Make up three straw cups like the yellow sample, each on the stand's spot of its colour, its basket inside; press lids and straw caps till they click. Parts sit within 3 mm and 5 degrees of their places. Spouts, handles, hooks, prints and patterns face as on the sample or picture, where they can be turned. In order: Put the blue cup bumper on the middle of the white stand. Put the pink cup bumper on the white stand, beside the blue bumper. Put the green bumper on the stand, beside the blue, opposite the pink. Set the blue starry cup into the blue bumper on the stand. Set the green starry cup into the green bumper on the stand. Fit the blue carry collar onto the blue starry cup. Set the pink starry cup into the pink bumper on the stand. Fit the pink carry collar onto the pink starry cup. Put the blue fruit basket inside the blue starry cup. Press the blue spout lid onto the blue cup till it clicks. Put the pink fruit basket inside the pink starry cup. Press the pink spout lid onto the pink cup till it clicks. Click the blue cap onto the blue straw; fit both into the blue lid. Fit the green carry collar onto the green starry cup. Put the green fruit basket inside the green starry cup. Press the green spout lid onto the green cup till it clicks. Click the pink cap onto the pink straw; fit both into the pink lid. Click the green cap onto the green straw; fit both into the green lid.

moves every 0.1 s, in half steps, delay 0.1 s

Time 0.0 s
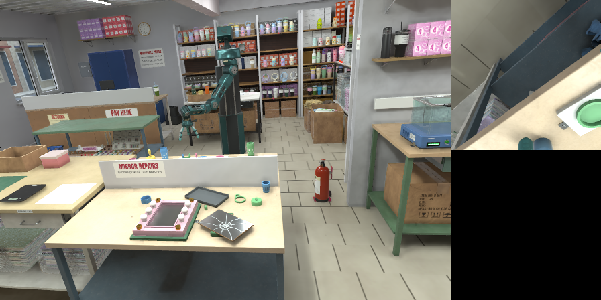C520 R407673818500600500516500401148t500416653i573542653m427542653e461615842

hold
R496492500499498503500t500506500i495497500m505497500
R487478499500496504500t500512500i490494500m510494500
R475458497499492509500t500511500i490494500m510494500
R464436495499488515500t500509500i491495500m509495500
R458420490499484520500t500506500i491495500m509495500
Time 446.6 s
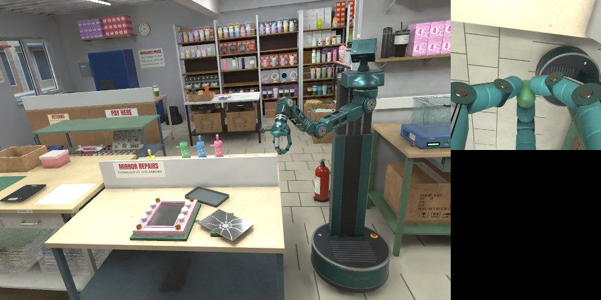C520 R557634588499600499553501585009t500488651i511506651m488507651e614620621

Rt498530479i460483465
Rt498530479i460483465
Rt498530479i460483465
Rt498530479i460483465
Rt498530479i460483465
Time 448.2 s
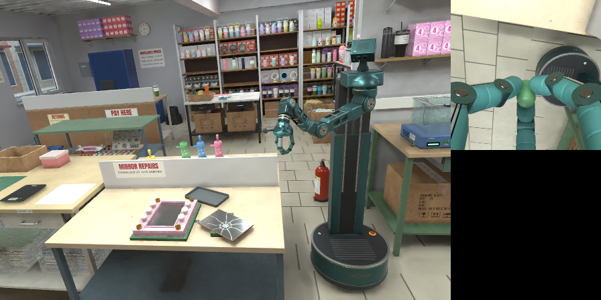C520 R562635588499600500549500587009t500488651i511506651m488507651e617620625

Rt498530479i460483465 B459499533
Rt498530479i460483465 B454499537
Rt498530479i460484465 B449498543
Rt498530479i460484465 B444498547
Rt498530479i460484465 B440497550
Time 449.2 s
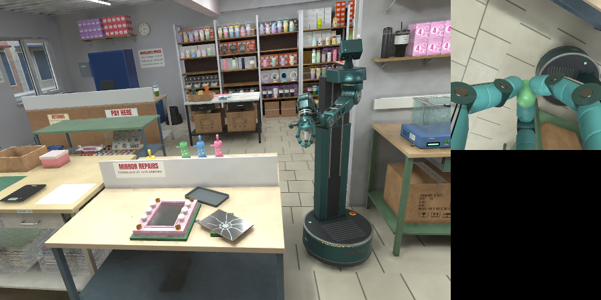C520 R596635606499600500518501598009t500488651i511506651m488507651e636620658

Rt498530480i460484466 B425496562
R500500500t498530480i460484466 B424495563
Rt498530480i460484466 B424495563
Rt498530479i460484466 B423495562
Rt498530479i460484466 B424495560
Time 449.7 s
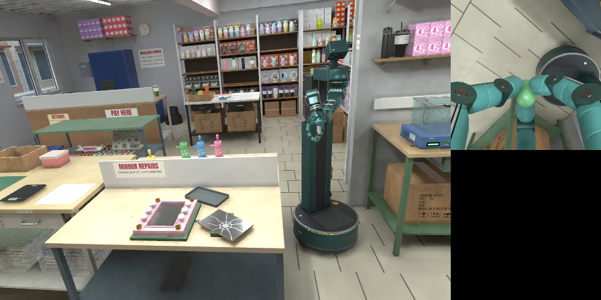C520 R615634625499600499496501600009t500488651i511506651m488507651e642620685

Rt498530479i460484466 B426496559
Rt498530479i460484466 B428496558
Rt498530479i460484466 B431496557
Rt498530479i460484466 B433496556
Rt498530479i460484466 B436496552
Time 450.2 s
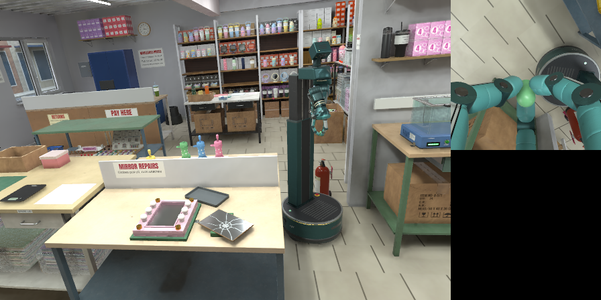C520 R629634648500600499474501597009t500488651i511506651m488507651e642620712

Rt498530479i460484466 B440496548
Rt498530479i460484466 B445497544
Rt498530479i460484466 B449497540
Rt498530479i460484466 B454498536
R501502497t498530479i460484466 B459498532
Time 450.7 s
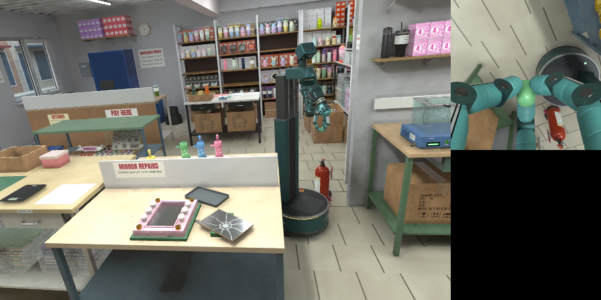C520 R637634668500600499457501590009t500488651i511506651m488507651e638620733

Rt498530479i460484466 B464498527
R499500498t498530479i460484466 B470499522
Rt498530479i460484466 B476499515
Rt498530479i460484466 B482499511
R501502497t498530479i460484466 B488499508
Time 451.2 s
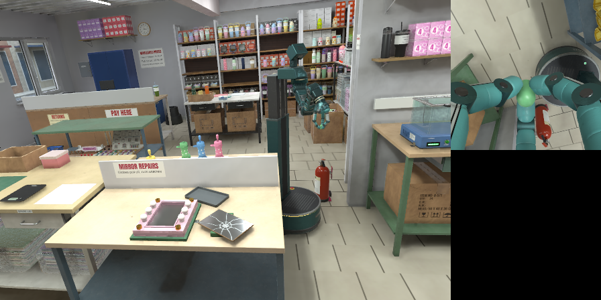C520 R639634680500600499448501585009t500488651i511506651m488507651e634620745

Rt498530479i460484466
Rt498530479i460484466
Rt498530479i460484466
Rt498530479i460484466
Rt498530479i460484466
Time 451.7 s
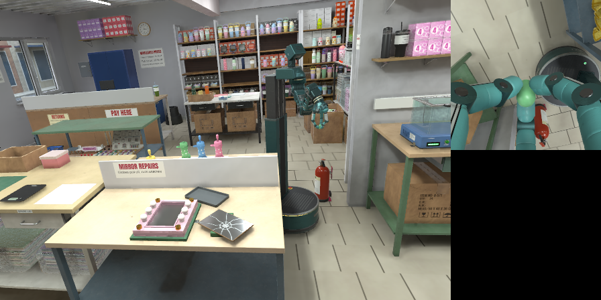C520 R638635681500600499447501585009t500488651i511506651m488507651e632620747

Rt498530479i460484467
Rt498530479i460484467
Rt498530479i460484467
Rt498530479i460484466
Rt498530479i460484466
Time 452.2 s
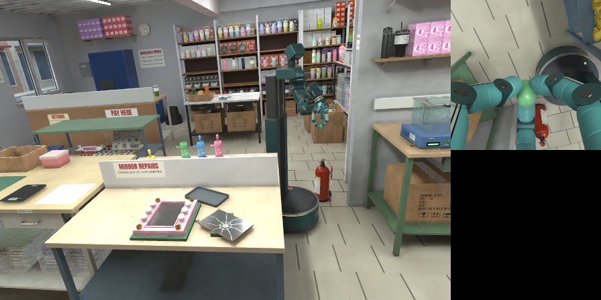C520 R639634681500600499447501585009t500488651i511506651m488507651e633620747

Rt498530479i460484466
Rt498530479i460484466 B499500501
Rt498530479i460484466 B496500503
Rt498530479i460484466 B490500507
Rt498530479i460484466 B483500510
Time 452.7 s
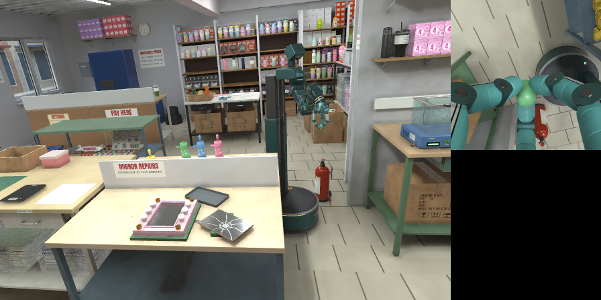C520 R640635682500600499446501584009t500488651i511506651m488507651e633620747

Rt498530479i460485466 B477500512
Rt498530479i460485466 B471500514
Rt498530479i460485467 B465500518
Rt498530479i460485467 B459500523
Rt498530479i460485467 B455500528
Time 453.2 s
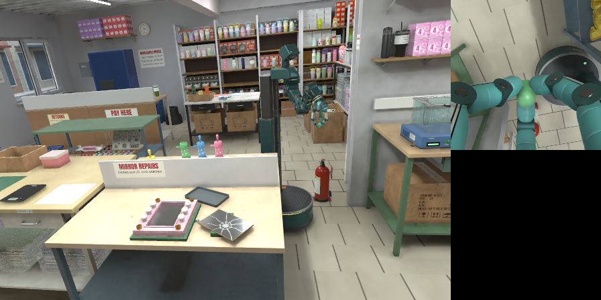C520 R639635692500600499440500580009t500488651i511506651m488507651e629620755

R501498502t498530479i460485466 B450499532
Rt498530479i460485466 B445499537
Rt498530479i460485467 B441499540
Rt498530479i460485467 B437498544
Rt498530479i460485467 B434498548
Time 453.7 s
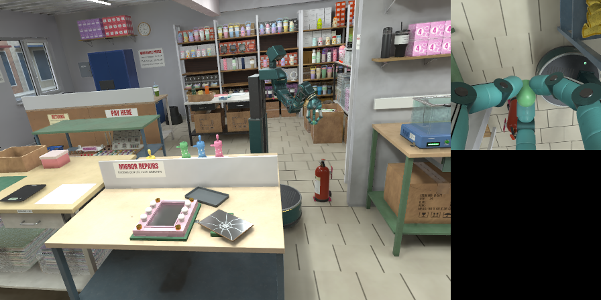C520 R635634710500600499429501571009t500488651i511506651m488507651e616620771

Rt498530479i460485467 B431498549
R498500501t498530479i460485467 B429498551
Rt498530479i460485467 B426497555
Rt498530479i460485467 B425496556
Rt498530479i460485467 B424496555
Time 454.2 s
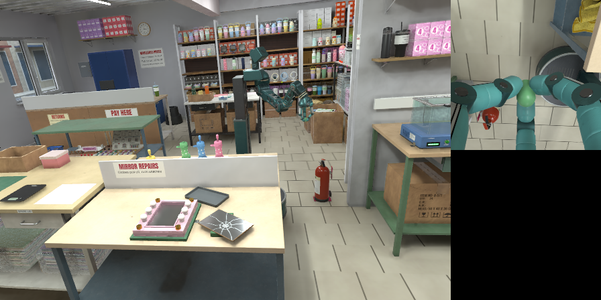C520 R627634733500600499417501556009t500488651i511506651m488507651e597620789

Rt498530479i460485467 B423496554
Rt498530479i460485467 B424496554
Rt498530479i460485467 B425496554
Rt498530479i460485467m542475453 B426496553
Rt498530479i460485467m542475453 B428497551
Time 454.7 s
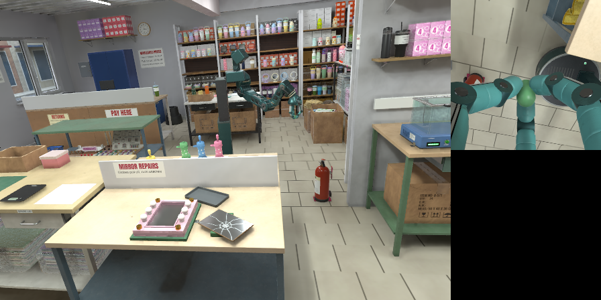C520 R613634756500600499408501539009t500488651i511506651m488507651e574620805

Rt498530479i460485467m542475453 B430497550
Rt498530479i460485467m542475453 B433497548
Rt498530479i460485467m542475453 B436497547
Rt498530479i460485467m542475453 B439497544
Rt498530479i460485467m542475453 B443497540
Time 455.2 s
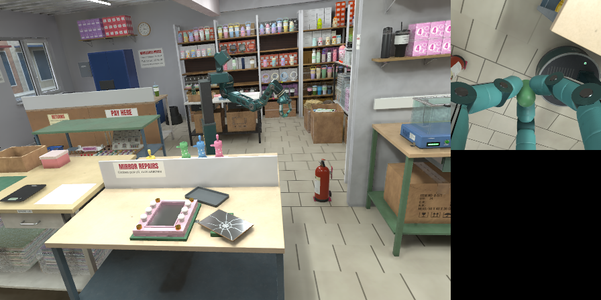C520 R598634774501600499402501522009t500488651i511506651m488507651e549620815

Rt498530479i460485467m542475453 B448498536
Rt498530479i460485467m542475453 B453498532
Rt498530479i460485467m542475453 B458498529
Rt498530479i460485467m542475453 B463499525
Rt498530479i460485467m542475453 B469499520
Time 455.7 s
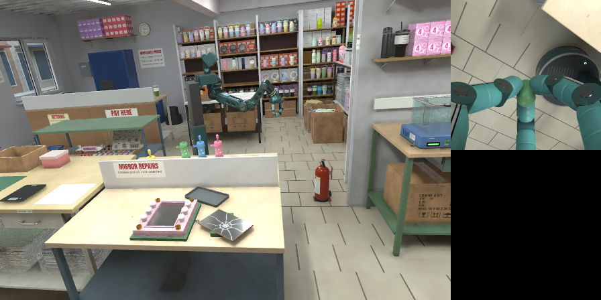C520 R585634785501600500400501509009t500488651i511506651m488507651e531620820

Rt498530479i460485467m542475453 B475499517
R501502497t498530479i460485467m542475453 B481499513
Rt498530479i460485467m542475453 B487499507
Rt498530479i460485467m542475453 B494499503
R503500501t498530479i460485467m542475453
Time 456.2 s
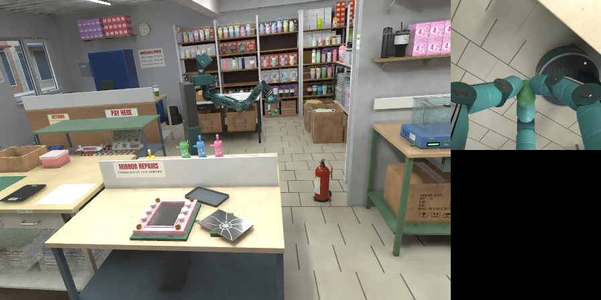C520 R578634788501600500400501504009t500488651i511506651m488507651e522620820

Rt498530479i460485467m542475453
Rt498530479i460485467m542475453
Rt498530479i460485467m542475453
Rt498530479i460485467m542475453
Rt498530479i460485467m542475453
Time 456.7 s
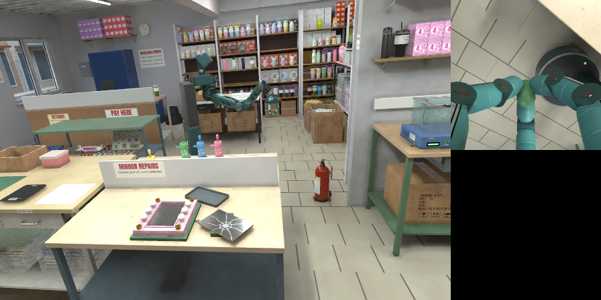C520 R579635788501600500400501504009t500488651i511506651m488507651e521620820

Rt498530479i460485467m542475453
Rt498530479i460485467m542475453
Rt498530479i460485467m542475453
Rt498530479i460485467m542475453
Rt498530479i460485467m542475453 B500500500
Rt498530479i460485467m542475453 B500500497
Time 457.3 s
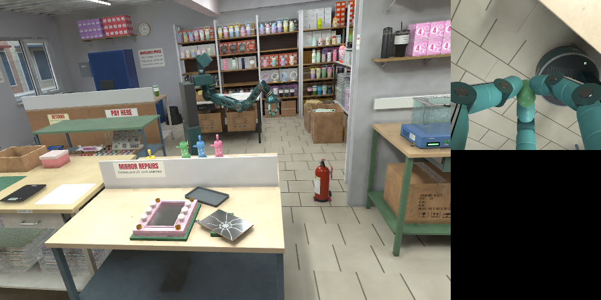C520 R579635788501600500400501504009t500488651i511506651m488507651e521620820

Rt498530479i460485467m542475453 B501500492
Rt498530479i460485467m542475453 B502500485
Rt498530479i460485467m542475453 B502500479
R499500498t498530479i460485467m542475453 B503500474
Rt498530479i460486467m542475453 B503500469
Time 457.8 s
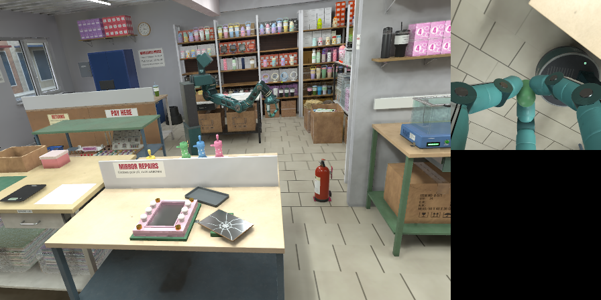C520 R576635782501600499400501508009t500488651i511506651m488507651e520620817

Rt498530479i460486467m542475453 B504500464
Rt498530479i460486467m542475453 B504500459
Rt498530479i460486467m542475453 B505500454
Rt498530479i460486467m542475453 B505500449
R499500498t498530479i460486467m542475453 B506500444
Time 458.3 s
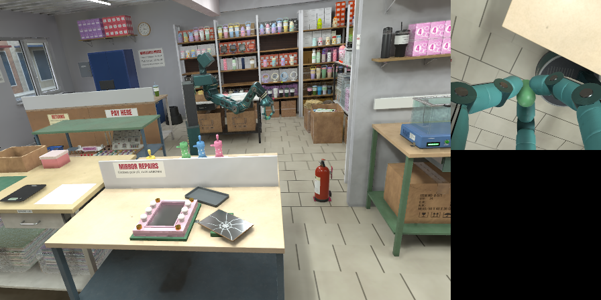C520 R564634763500600499403501523009t500488651i511506651m488507651e515620807

Rt498530479i460486467m542475453 B507500440
Rt498530479i460486467m542475453 B507500436
Rt498530479i460486467m542475453 B507499432
Rt498530479i460486467m542475453 B507499428
Rt498530479i460486467m542475453 B508499424
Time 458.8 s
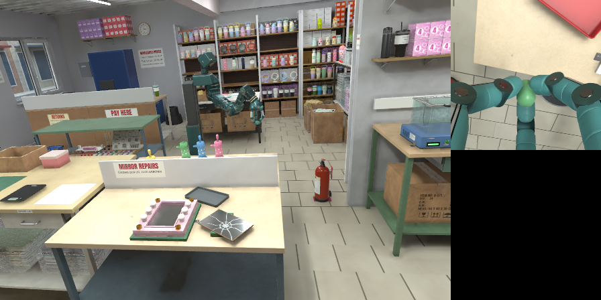C520 R541635737500600499411501545009t500488651i511506651m488507651e504620792

R497500499t498530479i460486467m542475453 B508499422
Rt498530479i460486467m542475453 B508499420
Rt498530479i460486467m542475453 B509499417
Rt498530479i460486467m542475453 B509499415
Rt498530479i460486467m542475453 B509499414
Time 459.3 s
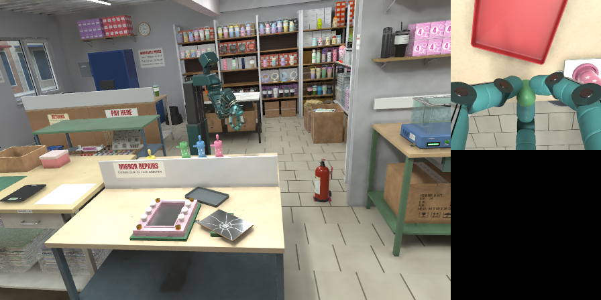C520 R503635714500600499428501569009t500488651i511506651m488507651e484620777

Rt498530479i460486467m542475453 B509499413
Rt498530479i460486467m542475453 B509499412
Rt498530480i460486468m542475453 B509499411
Rt498530480i460486468m542475453 B509499411
Rt498530479i460486467m542475453 B509498411
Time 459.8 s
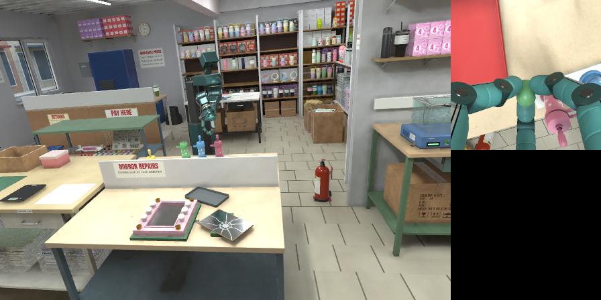C520 R457635702500600499453501588009t500488651i511506651m488507651e459620768

Rt498530479i460486467m542475453 B509498412
Rt498530479i460486467m542475453 B509498414
Rt498530480i460486468m542475453 B509498415
Rt497530480i460486468m542475453 B508498416
Rt497530480i460486468m542475453 B508498418
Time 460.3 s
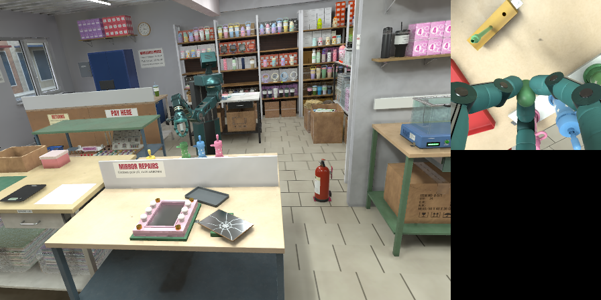C520 R410635705500600499484501599009t500488651i511506651m488507651e433620767

Rt497530479i460486467m542475453 B508498421
Rt497530479i460486467m542475453 B508498425
Rt497530480i460486468m542475453 B507498428
Rt497530480i460486468m542475453 B507498431
Rt497530480i460486468m542475453 B506498434
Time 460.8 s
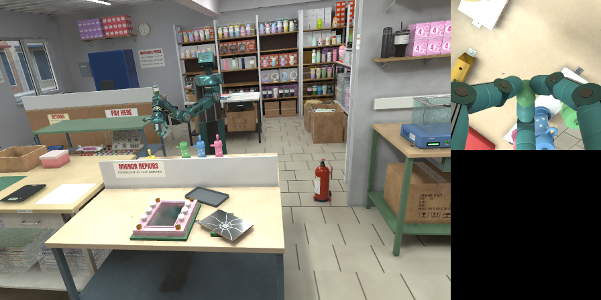C520 R371635720500600499512501599009t500488651i511506651m488507651e410620774

Rt497530479i460486467m542475453 B506498439
R502498499t497530479i460486467m542475453 B505498442
Rt497530480i460486468m542475453 B505498447
Rt497530480i460486468m542475453 B504498451
Rt497530480i460486468m542475453 B504498456
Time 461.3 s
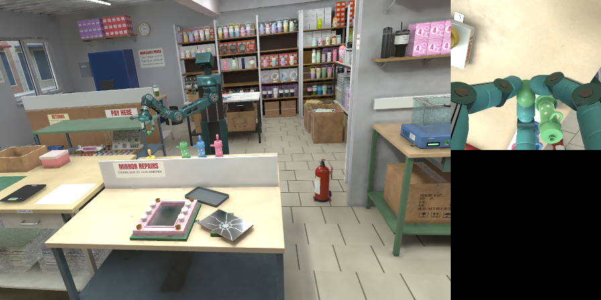C520 R345634738500600500533501594009t500488651i511506651m488507651e394620783

R502500499t497530480i460486468m542475453 B503498461
Rt497530480i460486468m542475453 B503498466
Rt497530480i460486468m542475453 B502498471
Rt497530479i460486467m542475453 B501498477
R502500499t497530479i460486468m542475453 B501498483
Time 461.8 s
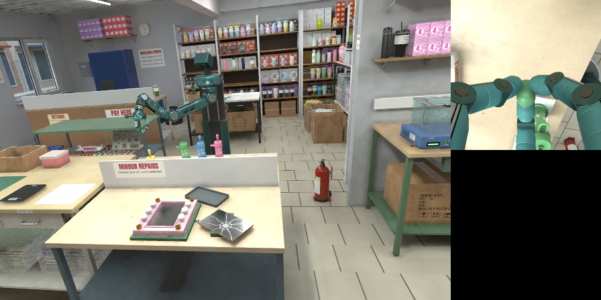C520 R332635751499600500544501590009t500488651i511506651m488507651e385620790

Rt497530480i460486468m542475453 B501498488
R502500499t497530480i460486468m542475453 B500498493
Rt497530480i460486468m542475453
Rt497530479i460486468m542475453
Rt497530479i460486468m542475453
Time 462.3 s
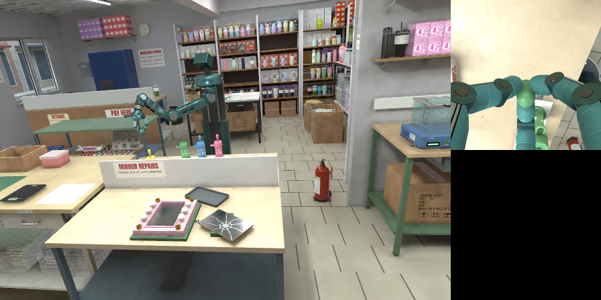C520 R330635755499600500547501588009t500488651i511506651m488507651e383620792

Rt497530479i460486468m542475453
Rt497530480i460486468m542475453
Rt497530480i460486468m542475453
Rt497530479i460487468m542475453
Rt497530479i460487468m542475453
Rt497530479i460487468m542475453
Rt497529480i460487468m542475453
R505500496t497529480i460487468m542475453 B500500500
R519504482500498500500t497530479i460487468m542475453
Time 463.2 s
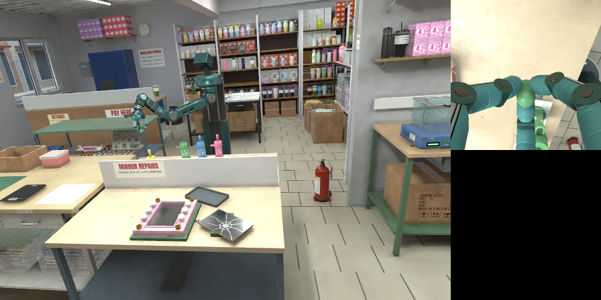C520 R329635755499600500547501588009t500488651i511506651m488507651e383620793

R538508464500494500500t497530479i460487468m541475453
R560510445500488500500t497530479i460487468
R578512429500486500500t497529479i460487468
R589516419500484500500t497529479i460487468
R592516416500484500500t497529479i460487468m541475453
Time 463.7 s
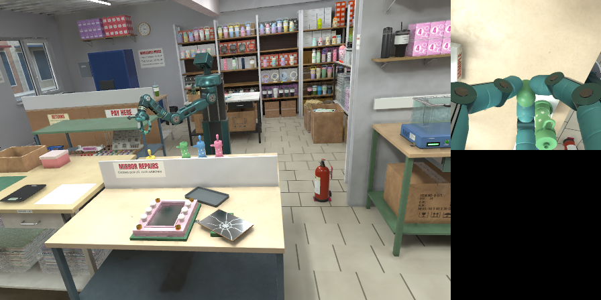C520 R341637744499600499541501591009t500488651i511506651m488507651e389625786

R594516415500482500500t497529480i460487468
R593516417500482500500t497529480i460487468
R593516417500482500500t497529480i460487468
R593516417499484498500t497529480i460487468
R593516417499484498500t497529480i460487468
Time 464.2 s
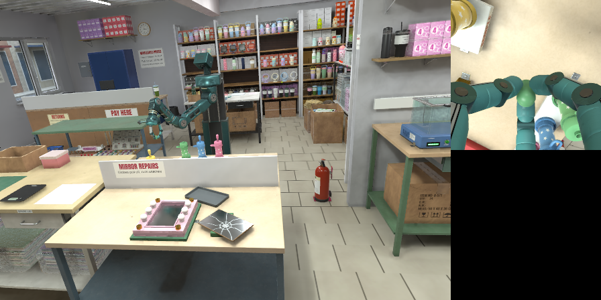C520 R365641722499600500526501597009t500488651i511506651m488507651e403631772

R593516419500482500500t497529480i460487468
R593516419500482500500t497529480i460487468
R593516419500482500500t497529480i460487468
R594516417500484500500t497529480i460487468
R594516417498484501500t497529480i460487468
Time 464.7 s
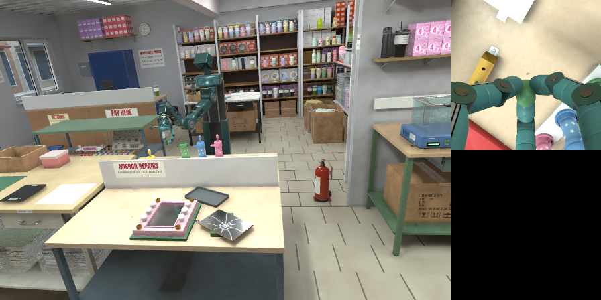C520 R389645701499600500510500599009t500488651i511506651m488507651e417631761

R593516417497486499500t497529480i460487468
R591518420497486499500t497529480i460487468
R587518424500486500500t497529480i460487468
R576522435500488500500t497529480i460487468
R555524453498492501500t497529480i460487468
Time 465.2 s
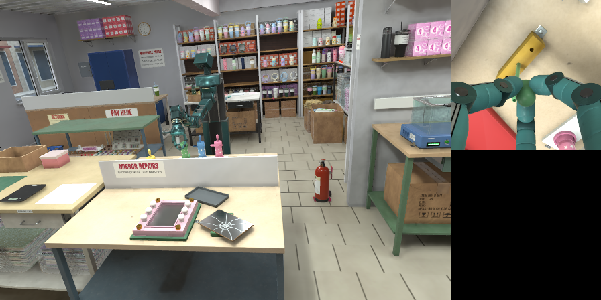C520 R414650680499600500497500600009t500488651i511506651m488507651e432625752

R530522473t497529480i460487468
R511512489t497529480i460487468
R501502497t497529480i460487468
Rt497529480i460487468
R500500500t497529480i460487468
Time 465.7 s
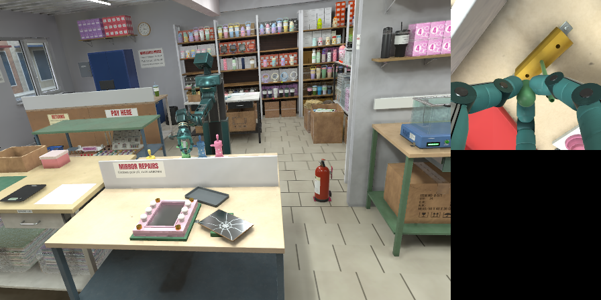C520 R422654673499600499493501600009t500488651i511506651m488507651e437622749

R501500504t497529480i460487468
R504496516t497529480i460487468
R506494532t497529480i460487468
R509492546t497529480i460487468
R510496550t497529480i460487468
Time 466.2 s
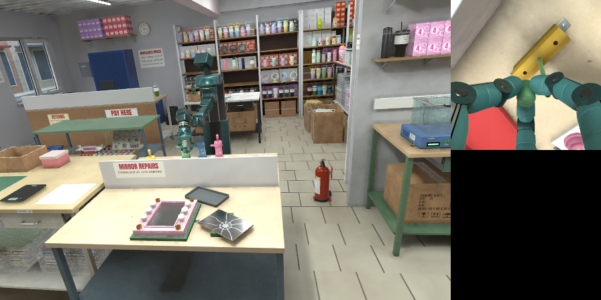C520 R422653676499600499493501600009t500488651i511506651m488507651e437626751

R509504541t497529480i460487468
R506510526t497529480i460487468
R502508512t497529480i460487468
Rt497529480i460487468
Rt497529480i460487468
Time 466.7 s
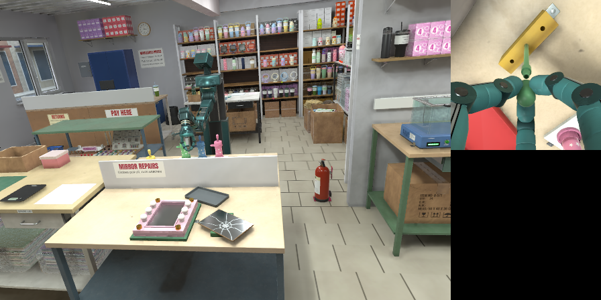C520 R424654685499600499493501600009t500488651i511506651m488507651e438635754

Rt497529480i460487468
Rt497529480i460487468
Rt497529480i460487468m541475454e501498502
R499502498t497529480i460487468m541475454e502494506
Rt497529480i460487468e502490510
Rt497529480i460487468e502486512
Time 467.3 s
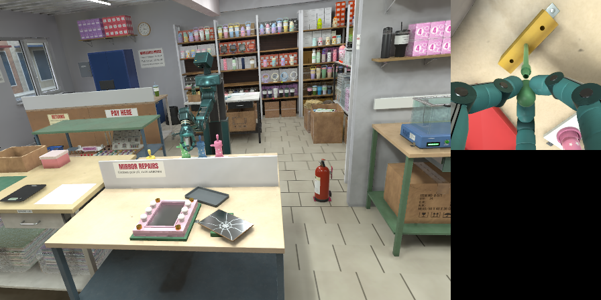C520 R424654684499600499493501600009t500488651i511506651m488507651e438635755

Rt497529480i460487468e502484512
R501500502t497529480i460487468e502484512
Rt497529480i460487468e502486510
Rt497529480i460487468e503488507
R500500500t497529480i460487468
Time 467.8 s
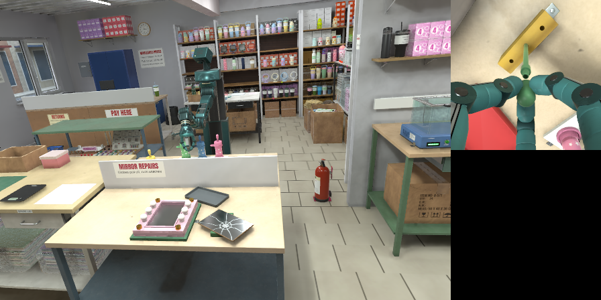C520 R424654685499600499493501600009t500488651i511506651m488507651e438630757

Rt497529480i460487468
Rt497529480i460487468
Rt497529480i460487468
Rt497529480i460487468
Rt497529480i460487468
R500502500t497529480i460488468
R499510498498500501500t497529480i460488468
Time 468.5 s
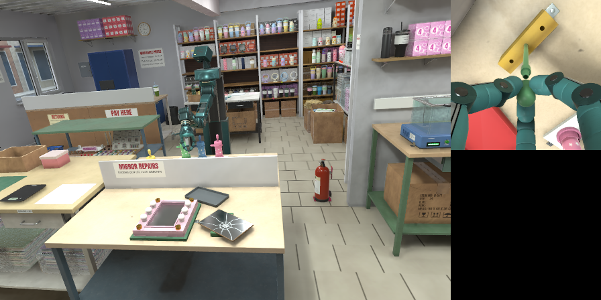C520 R424654685499600499493501600009t500488651i511506651m488507651e439630758

R499516498t497529480i460488468
R499520498t497529480i460488468
R500520500t497529480i460488468
R500520500t497529480i460488468
R500516500t497529480i460488468
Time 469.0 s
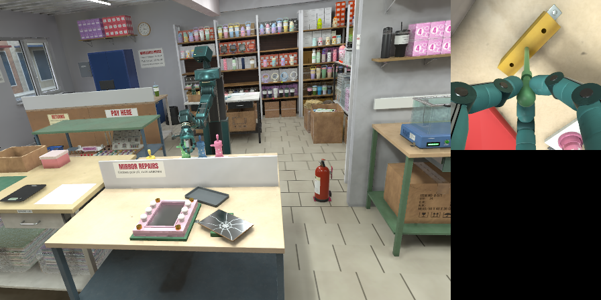C520 R424658684499600499493501600009t500488651i511506651m488507651e439631759

R500516500t497529480i460488468
R500518500t497529480i460488468
R500524500t497529480i460488468
R498530501t497529480i460488468m541475454
R499540503t497529480i460488468
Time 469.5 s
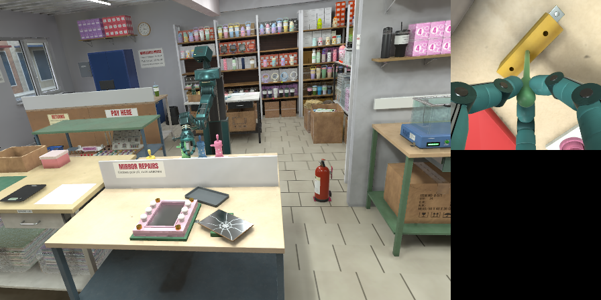C520 R424662684499600498493502600009t500488651i511506651m488507651e439633760

R501548502502500499500t500533475i460477459m540477461
hold
R500546500
hold
hold
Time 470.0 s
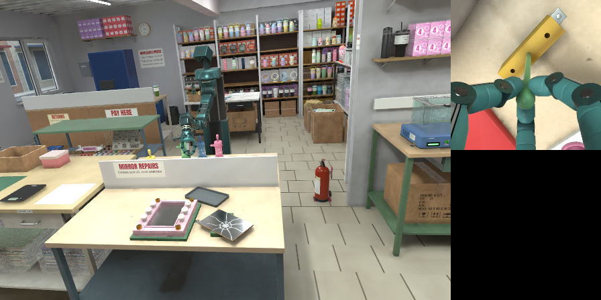C520 R424663684498600495493505600009t500488650i510506650m487507650e439634761

R501528502
R501510502
R499496498
R499484498
R500482500
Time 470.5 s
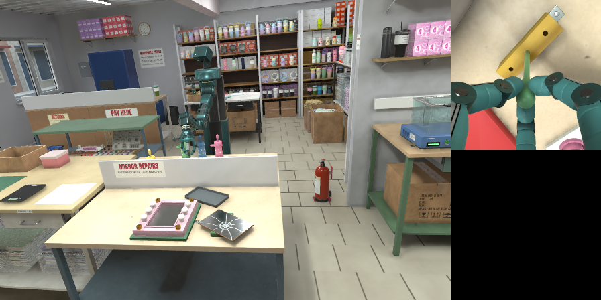C520 R424662684499600498493502600009t500488650i510506650m487507651e439634760

hold
hold
hold
hold
hold
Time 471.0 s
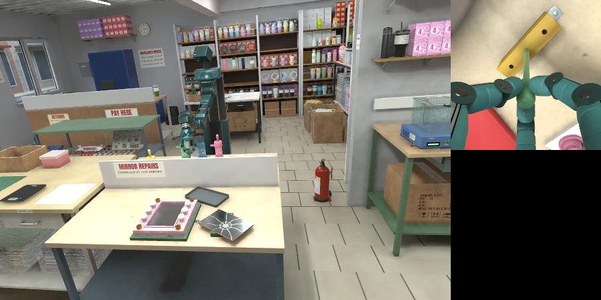C520 R424660684499600498493502600009t500488650i510506650m487507651e439633760

hold
R500500500
hold
hold
R499482498
